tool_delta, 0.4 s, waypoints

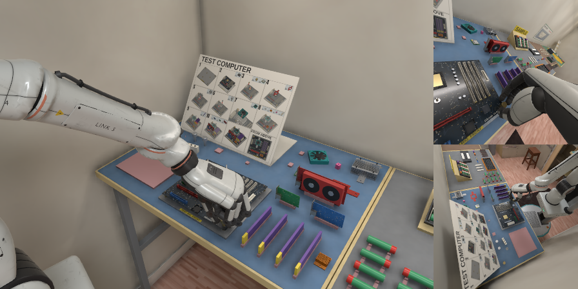R -6 617 581, -1 100 -1, 99 1 -10, 15, tips 20 48 176, 34 85 178, 9 85 177, -14 59 84, -31 57 76. Base. Camera 667, -2 56 83, 100 4 0

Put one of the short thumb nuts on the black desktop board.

R498500500499501457499t500500500i500500500m500499500r500500500l500501500 B501500500
